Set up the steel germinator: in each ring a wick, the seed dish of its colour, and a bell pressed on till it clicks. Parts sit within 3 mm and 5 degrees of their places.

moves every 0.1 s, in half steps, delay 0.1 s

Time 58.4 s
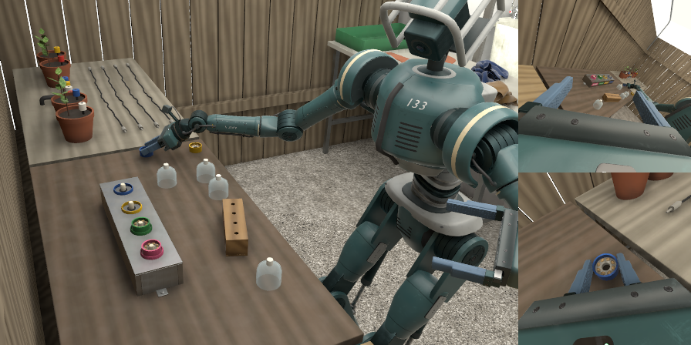C530 R413702631415553503504500600044e535672626 L580618411410506543540469586110e663664434

R502464401500478500500e497506483
R502464392500476500500
R502464390500476500500
R502466390500476500500
R503468391500476500500
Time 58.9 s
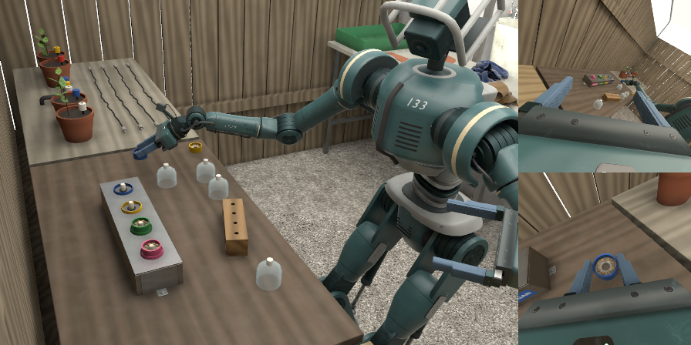C530 R413692606416553487485500599044e534673621 L580618411410506543540469586110e663663434

R502466390500476500500
R502468390500476500500
R504470389500476500500
R503472391500476500500e476492456
R503474391500478500500
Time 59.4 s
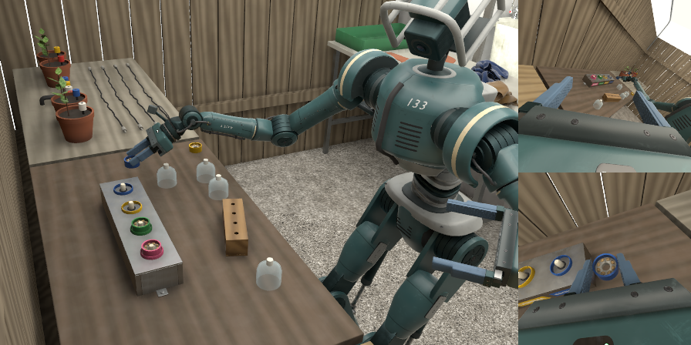C530 R414683577421553470464500593044e528671613 L580618411410506543540469586110e663663434

R502480401500480500500
R502488416500482500500
R501498439498486501500
R501506458498490501500
R501506478
